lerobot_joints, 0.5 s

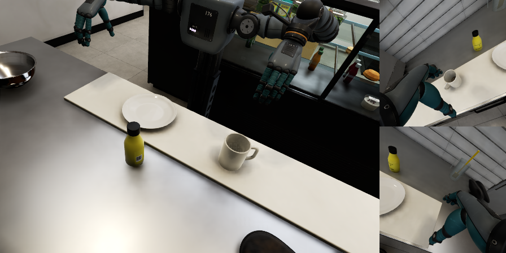R joints 81 69 -52 115 -103 88 -132, 448 -241 209, 0 14 -99, 100 -5 -1, 96, tips 15 -13 123, 21 106 124, 4 106 125, -13 107 122, -28 104 102. L joints 11 102 14 110 97 -72 27, 408 347 247, 2 -7 -100, -100 -5 -2, 96, tips 15 12 123, 21 -106 124, 4 -106 125, -13 -107 122, -28 -104 102. Torso joints 767. Camera 1007 371 575, -68 -25 -69, -47 87 15
{"right_j1.pos": 80.6, "right_j2.pos": 68.6, "right_j3.pos": -52.3, "right_j4.pos": 115.0, "right_j5.pos": -103.2, "right_j6.pos": 87.5, "right_j7.pos": -131.7, "right_grip.pos": 100, "right_thumb_x.pos": 15.3, "right_thumb_y.pos": -12.5, "right_thumb_z.pos": 122.9, "right_index_x.pos": 21.4, "right_index_y.pos": 105.9, "right_index_z.pos": 124.2, "right_middle_x.pos": 4.0, "right_middle_y.pos": 106.3, "right_middle_z.pos": 125.3, "right_ring_x.pos": -12.5, "right_ring_y.pos": 106.7, "right_ring_z.pos": 121.6, "right_little_x.pos": -28.1, "right_little_y.pos": 104.4, "right_little_z.pos": 102.2, "left_j1.pos": 11.0, "left_j2.pos": 102.1, "left_j3.pos": 13.7, "left_j4.pos": 109.6, "left_j5.pos": 97.2, "left_j6.pos": -72.4, "left_j7.pos": 27.4, "left_grip.pos": 100, "left_thumb_x.pos": 15.0, "left_thumb_y.pos": 12.0, "left_thumb_z.pos": 123.1, "left_index_x.pos": 21.1, "left_index_y.pos": -105.6, "left_index_z.pos": 124.2, "left_middle_x.pos": 4.0, "left_middle_y.pos": -106.2, "left_middle_z.pos": 125.3, "left_ring_x.pos": -12.6, "left_ring_y.pos": -106.9, "left_ring_z.pos": 121.5, "left_little_x.pos": -28.2, "left_little_y.pos": -104.4, "left_little_z.pos": 102.2, "t1.pos": 767.2}

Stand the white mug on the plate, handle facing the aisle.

{"right_j1.pos": 80.6, "right_j2.pos": 68.6, "right_j3.pos": -52.4, "right_j4.pos": 115.1, "right_j5.pos": -103.3, "right_j6.pos": 87.4, "right_j7.pos": -131.6, "right_grip.pos": 100, "right_thumb_x.pos": 14.9, "right_thumb_y.pos": -12.0, "right_thumb_z.pos": 123.1, "right_index_x.pos": 21.1, "right_index_y.pos": 105.6, "right_index_z.pos": 124.3, "right_middle_x.pos": 3.9, "right_middle_y.pos": 106.3, "right_middle_z.pos": 125.3, "right_ring_x.pos": -12.6, "right_ring_y.pos": 106.7, "right_ring_z.pos": 121.6, "right_little_x.pos": -28.2, "right_little_y.pos": 104.3, "right_little_z.pos": 102.2, "left_j1.pos": 29.4, "left_j2.pos": 93.1, "left_j3.pos": -7.9, "left_j4.pos": 101.4, "left_j5.pos": 96.3, "left_j6.pos": -71.1, "left_j7.pos": 17.0, "left_grip.pos": 100, "left_thumb_x.pos": 15.0, "left_thumb_y.pos": 12.0, "left_thumb_z.pos": 123.1, "left_index_x.pos": 21.1, "left_index_y.pos": -105.6, "left_index_z.pos": 124.2, "left_middle_x.pos": 4.0, "left_middle_y.pos": -106.2, "left_middle_z.pos": 125.3, "left_ring_x.pos": -12.6, "left_ring_y.pos": -106.9, "left_ring_z.pos": 121.5, "left_little_x.pos": -28.2, "left_little_y.pos": -104.3, "left_little_z.pos": 102.2, "t1.pos": 767.8}
